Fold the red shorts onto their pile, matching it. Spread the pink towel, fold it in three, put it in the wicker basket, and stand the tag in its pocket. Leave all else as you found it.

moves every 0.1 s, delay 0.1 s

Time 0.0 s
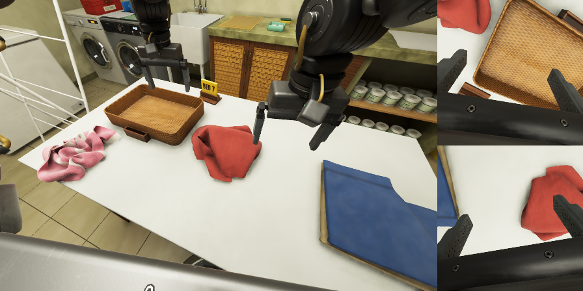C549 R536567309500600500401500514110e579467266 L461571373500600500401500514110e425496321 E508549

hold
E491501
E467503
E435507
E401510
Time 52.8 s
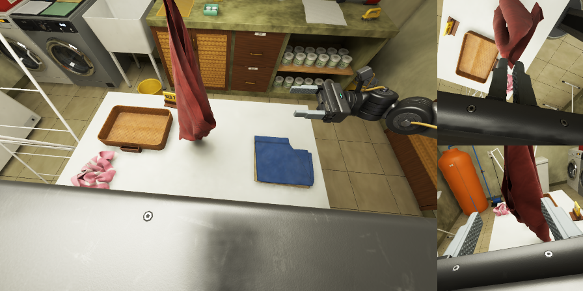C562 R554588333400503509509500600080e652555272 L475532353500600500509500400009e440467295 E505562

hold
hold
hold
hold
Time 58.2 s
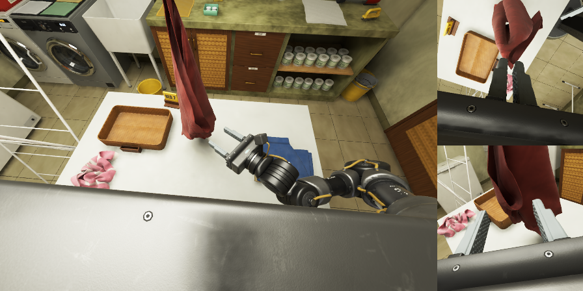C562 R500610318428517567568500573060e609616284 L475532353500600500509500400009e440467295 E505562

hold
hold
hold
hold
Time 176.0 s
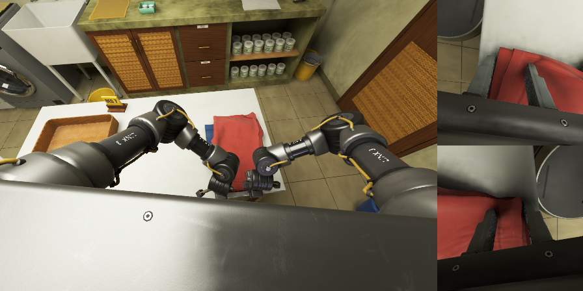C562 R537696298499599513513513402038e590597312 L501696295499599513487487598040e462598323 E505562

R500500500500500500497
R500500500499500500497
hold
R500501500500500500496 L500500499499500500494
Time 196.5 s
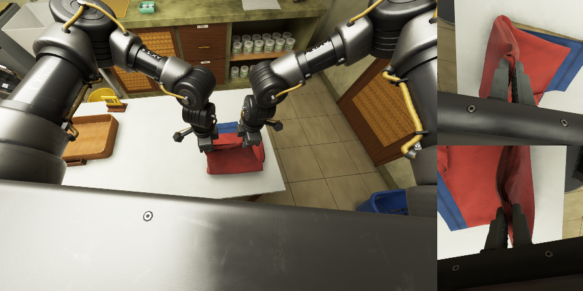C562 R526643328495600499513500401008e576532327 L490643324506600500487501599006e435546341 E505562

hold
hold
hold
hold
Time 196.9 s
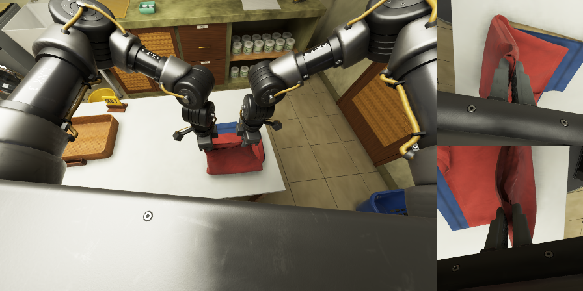C562 R526643329495600500513500401008e576534328 L490643325506600501487500599006e434547341 E505562

B507500500
B521500500
B535500498
B542500495
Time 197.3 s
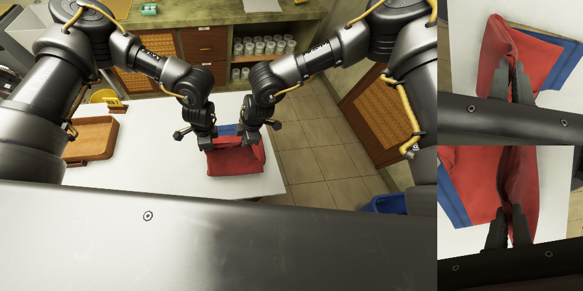C562 R526643329495600500513501401008e577534328 L490643325506600501487499599006e434547342 E505562

B541499495
B531499496
B516499498
hold
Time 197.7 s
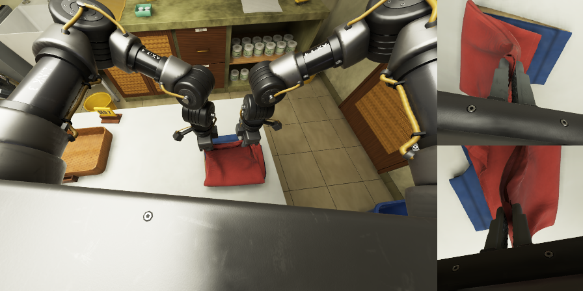C563 R526644327495600498513499401008e576534322 L490644323506600499487501599006e434547335 E505562

hold
hold
hold
hold
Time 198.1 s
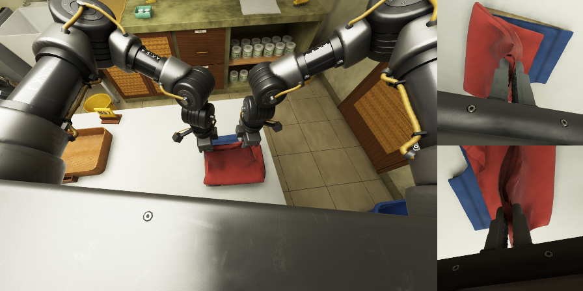C562 R526643328495600500513501401008e577534329 L490643324506600501487500599006e435547342 E505562

hold
hold
hold
hold
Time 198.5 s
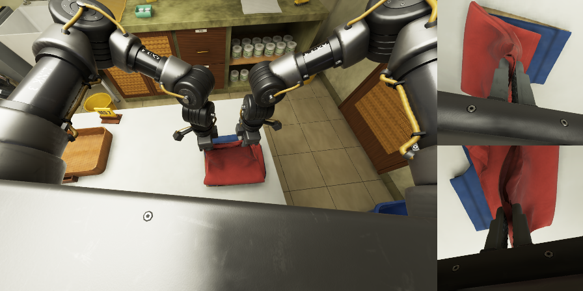C562 R526644328495600499513499401008e576534325 L490644324506600500487501599006e434547338 E505562

hold
B500500500
L500501503
hold
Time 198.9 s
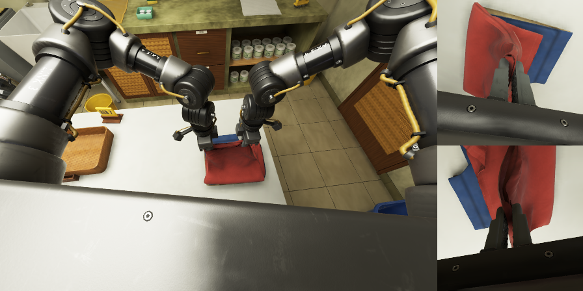C562 R526643329495600500513501401008e577534328 L490643325506600501487500599006e434547342 E505562

R499507507 L499507507
R497515513 L497515512
R495522518e498529503 L495522518
R495524522e499530503 L495525522
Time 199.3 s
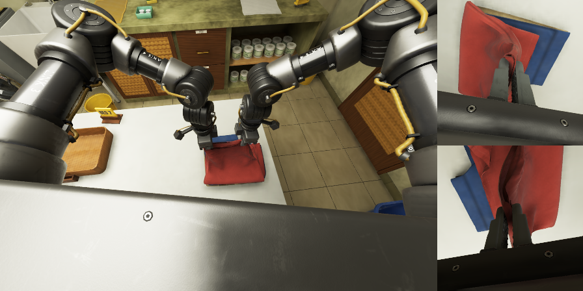C562 R525647332495600499513500401008e575537328 L489647328506600501487500599006e433549341 E505562

R495525524 L495525525
R495525524 L496525524
R496524519 L495523520501500501500
R497519515 L496520515
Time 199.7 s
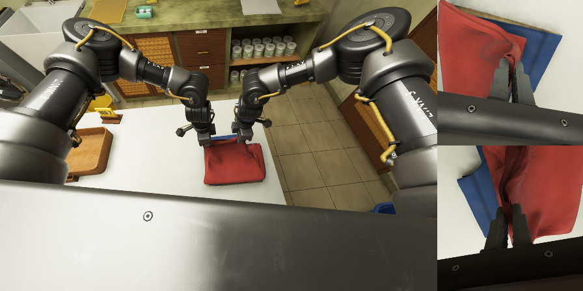C562 R523658340495600499513500401008e573548328 L488657336506600500487501599006e431556340 E505562

R498516513 L497517513
R498517513 L498517513
R497517514 L498517514
R497517514 L497518514
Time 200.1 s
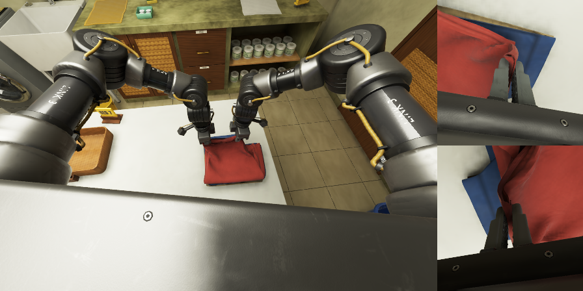C562 R522665346495600499513500401008e570554329 L487664343505600501487500599006e432561340 E505562

R498517513e495521498 L497517514
R498517513 L497517513
R499512509 L498512509
R499505505
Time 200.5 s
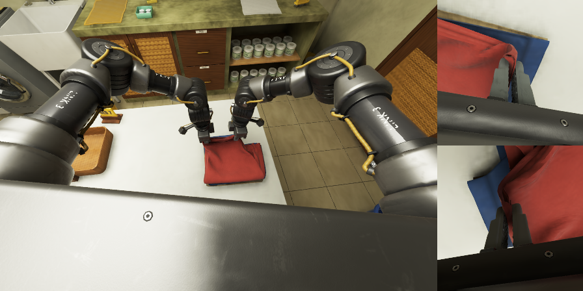C562 R521671352495600499513500401008e567562328 L486671348505600501487500599006e433566339 E505562

R500501501
L500500499
hold
L500500500
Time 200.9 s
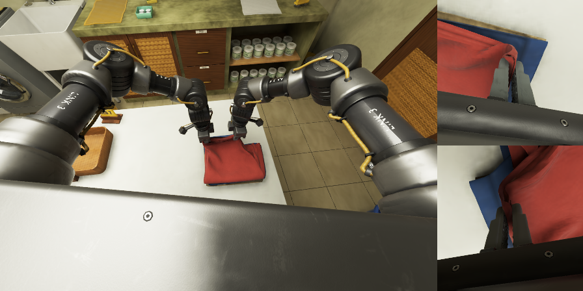C562 R521672352495600500513500401008e566563328 L486672348505600501487500599006e433567339 E505562

hold
L501500501
L501500501
hold
L500499500
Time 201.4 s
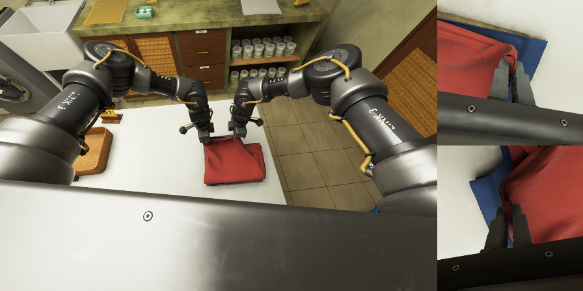C562 R521672352495600500513500401008e566563328 L486672349505600501487500599006e433567339 E505562

hold
hold
L500500500
Le503496501
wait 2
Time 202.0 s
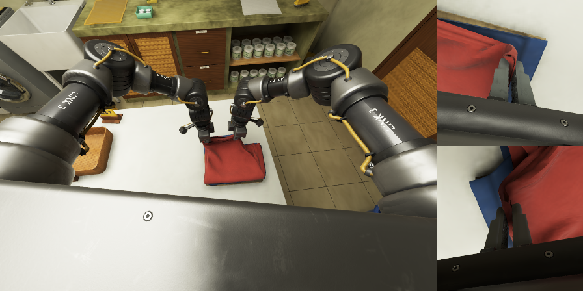C562 R521672352495600500513500401008e566563328 L486672349505600501487500599006e434566339 E505562

hold
hold
R500505503499500500500 L499505503498500499500
R500510505497500500500 L499510505497500499500
R500514507496500500500 L499513506496500499500
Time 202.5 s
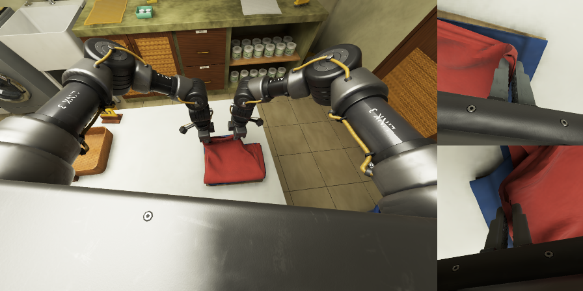C562 R521672353495600499513500401008e565563328 L486672349505600500487500599006e434566339 E505562

R499514507496499500500 L500514506496500500500
R500514507496499499500e485519495 L500513507496500500500
R500513507496500499500e483520494 L500513506496500499500
R500513506496500499500e482520492 L499513506496500499500
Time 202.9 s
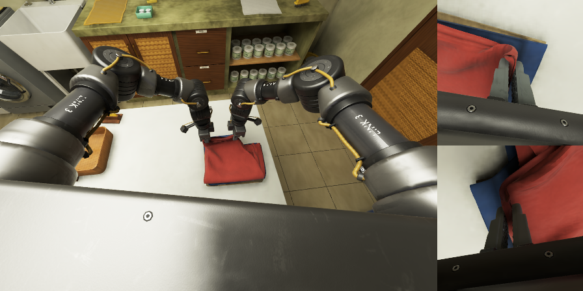C562 R521678355495600493514494401008e560569327 L486677352506600495487506599006e436570338 E505562

R500513506497500500500e479520493 L499514506496500499500
R500514506496500499500e474520489 L499514506496500500500
R500512507497500499500e470521488 L500512506496500500500
R499508505e479515491 L500508504
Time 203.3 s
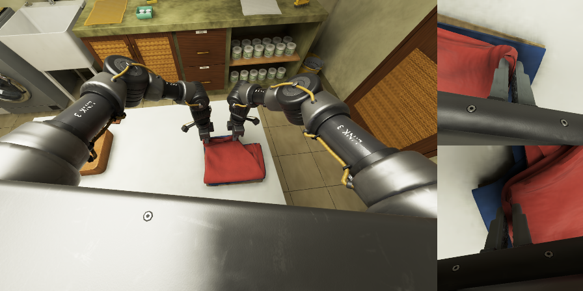C562 R521683358496599488513489402008e551578323 L486683354507599490487511599006e440575337 E505562

R500503502500500500500e491507497
Re499502501
hold
hold
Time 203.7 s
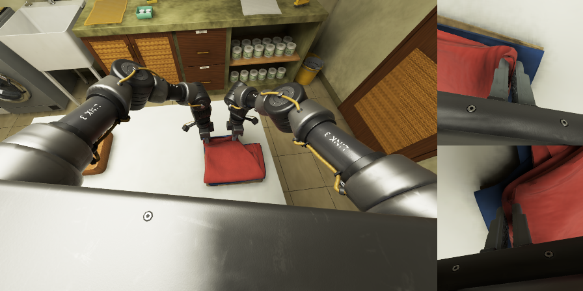C562 R521685359497599486513486402008e546582321 L486685355507599487487514598006e442576337 E505562

R500501501500500500510 L500500501500500500507
R500501500500500500505
hold
R500499500 L500500499
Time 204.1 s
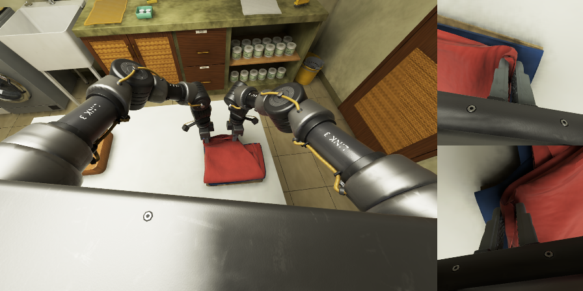C562 R521685359497599486513486402019e546582321 L486685355507599487487514598008e442576336 E505562

hold
hold
hold
hold
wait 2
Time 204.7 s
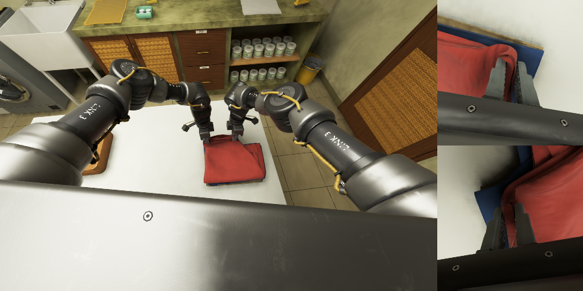C562 R521685359496599486513486402014e546581321 L485685355507599487487514598013e442576336 E505562

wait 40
R500501500500500500513 L500500500500500500513
hold
R500500500
hold
R500499500500500500513 L500500500500500500513
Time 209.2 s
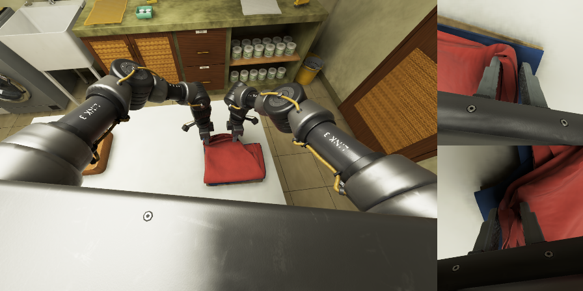C562 R521685359497599486514486402027e546582321 L485685355507599487487514598026e442576336 E505562

hold
hold
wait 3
R500501505502500501500 L499500504502500500500
R499501510504500501500 L499501509504500500500
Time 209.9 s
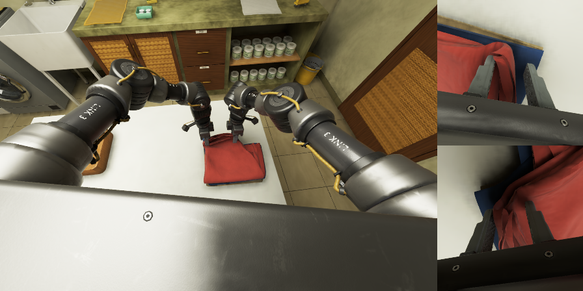C562 R521685359497599486514486402040e546582321 L485685355507599487487514598039e442576336 E505562

R499501513505500501500 L498501513505500501500
R498501513505500500500 L498501513505500501500
R498501513505500500500 L498501513505500501500
R498501513505501501500 L498501514505500501500
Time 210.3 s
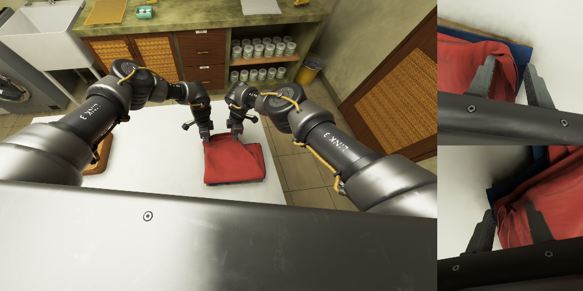C562 R520685363495599491514491401040e545582321 L485685359507599492487509599039e442576336 E505562

R498501513505501501500 L498501513505500500500
R499501513505500501500 L499501513505500500500
R498501513505500500500 L498501513505500501500
R498501514505500501500 L498502513505500501500
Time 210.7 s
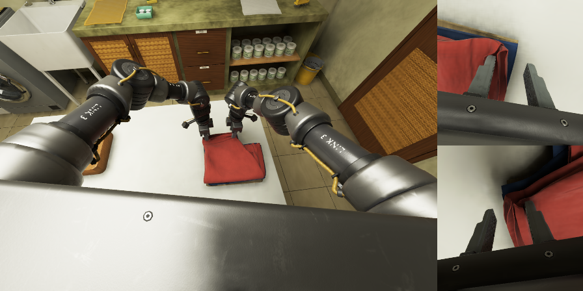C562 R520686368495600498513499401041e544583320 L484686365506600499487502599039e442576337 E505562

R498501513505500501500 L498501513506500501500
R499501513506500501500 L498501513506500501500
R498501514506500500500 L499501514505500501500
R499500514505500500500 L499500513505499500500
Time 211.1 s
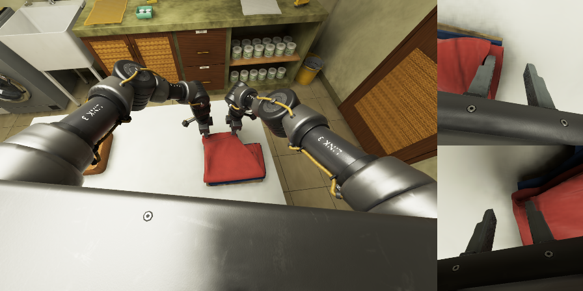C562 R519686374493600505513506401041e543585319 L484686370505600506487494599039e443577336 E505562

R498494511504500501500 L499493511505499500500
R499486508504500501500 L498485508504500500500e490492503
R499480507504500501500 L499480507503500501500e490489503
R499479506504500500500 L499479506503500501500
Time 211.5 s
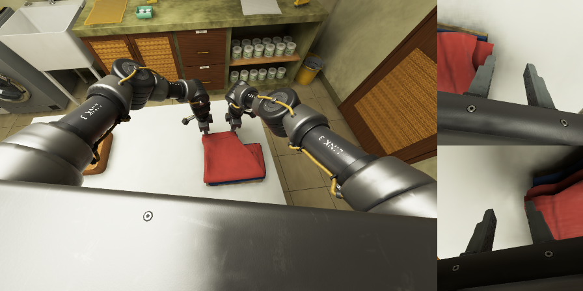C562 R519684378493599511513512402040e544583320 L483684374504599513487488598039e442576337 E505562

R499479506504500500500 L500479506504500501500
R499480506503500501500 L499480506503500500500
R499487504 L499488503502500500500
hold
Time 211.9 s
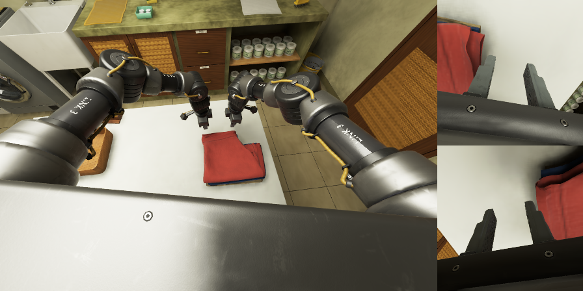C562 R518676380492598516513517402040e552575324 L483676377503598517487484598039e438571338 E505562

R500499499500500500500
L500500500
hold
R500500500
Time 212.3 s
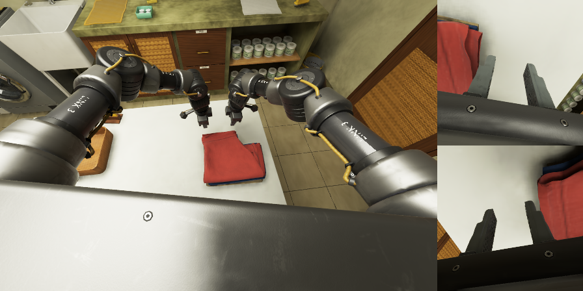C562 R518674381492598516513517402040e553574325 L483674377503598518487483598039e438570338 E505562

hold
hold
R510489491500495499503 L499486494499504501503
R519476481499489498505 L498471489499508501505
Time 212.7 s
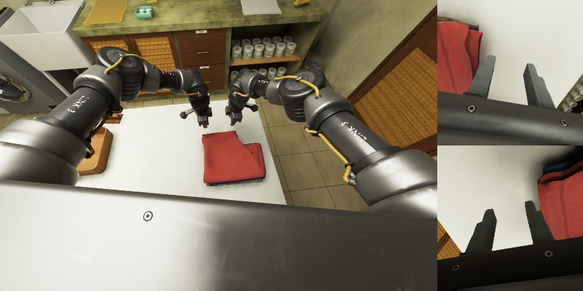C562 R518674381492598516513517402040e553574325 L483674377503598518487483598039e438570338 E505562

R526467475499485498500 L497461486498511501500
R525467472499484498500 L498462484498512501503e485467504
R525467473499484498500 L497463485498511502500e490468503
R524467474498484498505 L496464485498511502500e491468502
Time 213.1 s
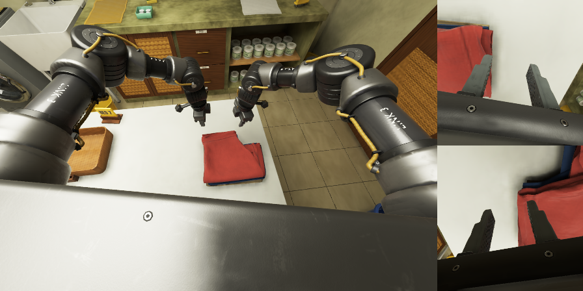C562 R527663371492599514532516407045e570563328 L481660371504599515502485599048e432559340 E505562

R524468475498484498500 L496464486498511501500
R525469474498485498500 L497463486498511501505
R525468474498485498500 L498463485497511501500
R525468473498484498505 L497463484497511502500
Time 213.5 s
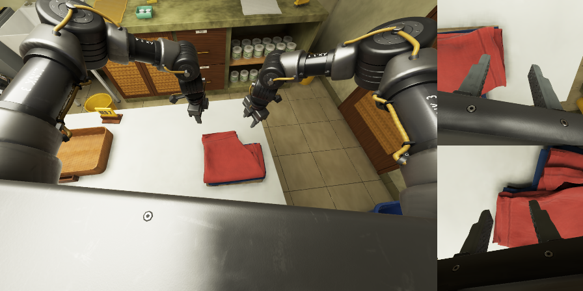C562 R537650361492599511551513415050e585550327 L480646366504599512517487598053e428547340 E505562

R525468474498484498500 L497463485498511502500
R525468474498484498500 L497463486498511501505
R525468474498485497500 L496463486498511501500e492468494
R524468474498485497505 L497463485498511501500
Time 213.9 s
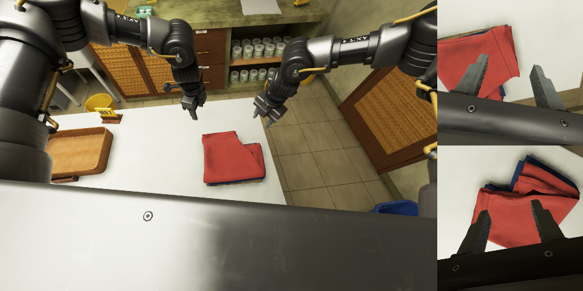C562 R545639353493599508567511426055e597539323 L479633361504599509530490595058e424536339 E505562

R524468474498485498500 L496463485498511502500
R525468474498484498500 L497463485497511502505
R525469475498484498500e523471481 L497463485497511502500
R525469475498485498505 L497464485498511501500
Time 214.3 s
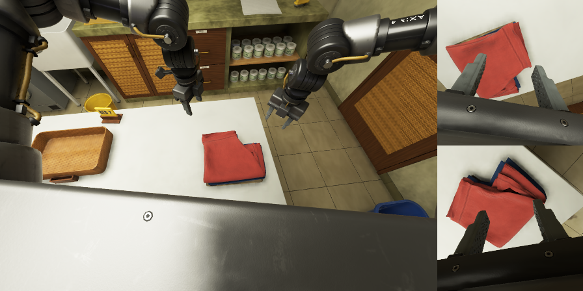C562 R556625341495600504582507444060e608528317 L478616354503600505546494589063e422524336 E505562

R524468475499485498500 L497464486498511501500
R524468475499485498500 L496464486498511502505
R524468475498485497500 L497463485498511502500
R525469475498485497505 L497463485498511502500
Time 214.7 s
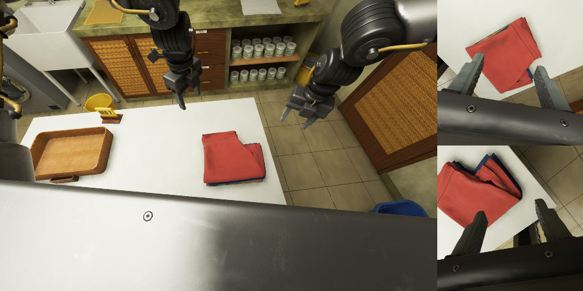C562 R566613331497600502592504462065e617518308 L476602349502600503559497581068e419514333 E505562

R525469475498485498500 L497463485498511501500e497468483
R524470476499486498500 L496465487498511501500e500464480
R515480484499490499500 L497476491498507501500e501473484
R506492493 L499490496499503501503
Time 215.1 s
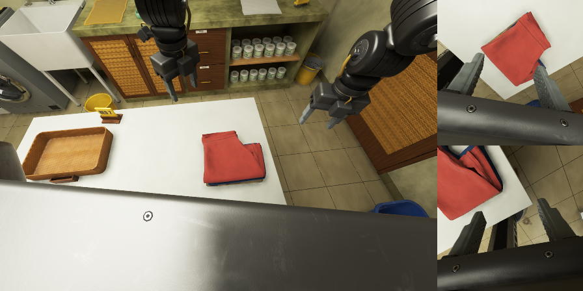C562 R575600322499600500598501481070e625509296 L475588343500600500570499571068e418502326 E505562

hold
hold
hold
L500500499
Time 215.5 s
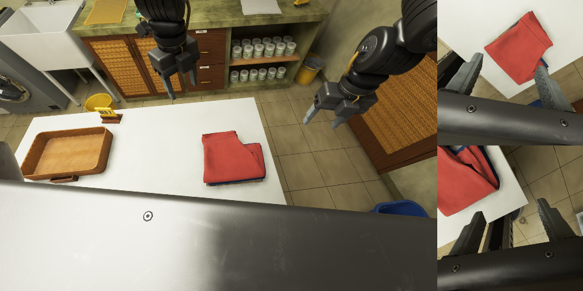C562 R576599321499600500599501483070e627508294 L475587343500600500571500571071e418498324 E505562

hold
hold
hold
hold
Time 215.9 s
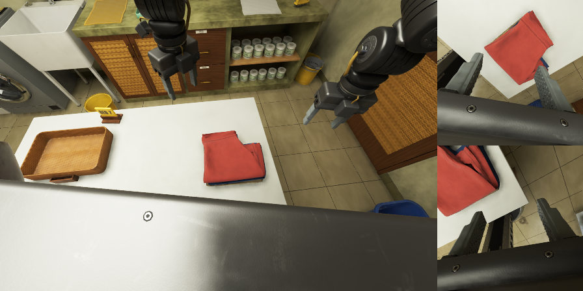C562 R576599321500600500598500483070e626508295 L475587343500600500571500571071e418498325 E505562

R500500501
hold
B500500503
B499500510
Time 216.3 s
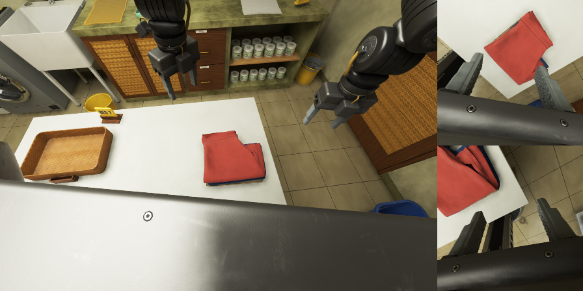C562 R576600321500600500598500483070e627508294 L475587343500600500571500571071e419498324 E505562

B498500522
R498500500 L498500500 B497500534
B496500544
B495500553
